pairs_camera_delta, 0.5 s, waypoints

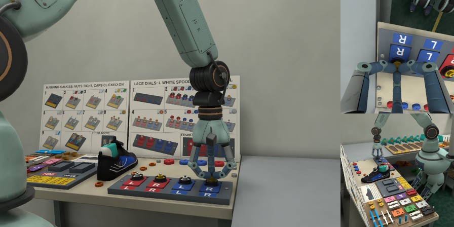R 104 161 669, 4 99 10, -79 -3 61, 7, tips 0 -12 132, 10 6 132, -10 5 132. Base. Camera 265, -4 -99 -10

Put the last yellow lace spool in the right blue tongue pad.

position x=+0 y=+5 z=+0 grip=-7 thumb thumb_x=+0 thumb_y=+2 thumb_z=-1 index index_x=-1 index_y=-1 index_z=-1 middle middle_x=+2 middle_y=-1 middle_z=-1 | base forward=+0 left=+0 turn_left=+0.0
